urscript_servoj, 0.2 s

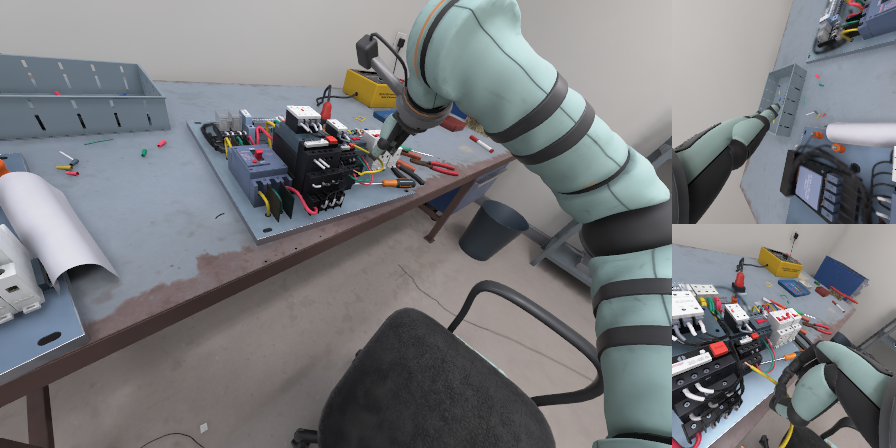R joints 117 84 -56 106 120 -132 155, 645 -303 139, 20 22 -95, 53 -85 -8, 0, tips 15 33 91, 16 44 91, 6 38 53. L joints 137 64 -64 80 122 -128 74, 676 208 233, -5 27 -96, -98 15 9, 24, tips 47 -87 63, 22 -121 81, 4 -127 89. Torso joints 12. Base. Head -28 15. Camera 346 -45 316, 61 -45 -65, -41 -88 24
servoj([2.0418, 1.4702, -0.9821, 1.8474, 2.0924, -2.2993, 2.7093]) # right
rq_move(255) # right
set_thumb([0.015, 0.033, 0.091]) # right
set_index([0.016, 0.044, 0.091]) # right
set_middle([0.006, 0.038, 0.053]) # right
servoj([2.3969, 1.1170, -1.1097, 1.3971, 2.1363, -2.2283, 1.2889]) # left
rq_move(179) # left
set_thumb([0.047, -0.087, 0.063]) # left
set_index([0.022, -0.121, 0.081]) # left
set_middle([0.004, -0.127, 0.089]) # left
set_torso([0.012])
set_base([0.000, 0.000, 0.0000])
set_head([-0.4899, 0.2616])

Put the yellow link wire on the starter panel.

servoj([1.9837, 1.4766, -1.0415, 1.7811, 1.9812, -2.2829, 2.8135]) # right
set_thumb([0.018, 0.052, 0.076]) # right
set_index([0.020, 0.026, 0.076]) # right
servoj([2.3972, 1.1163, -1.1101, 1.3958, 2.1362, -2.2289, 1.2887]) # left
rq_move(178) # left
set_index([0.022, -0.120, 0.081]) # left
set_middle([0.004, -0.129, 0.085]) # left
set_base([0.000, 0.000, -0.0004])
set_head([-0.4890, 0.2643])
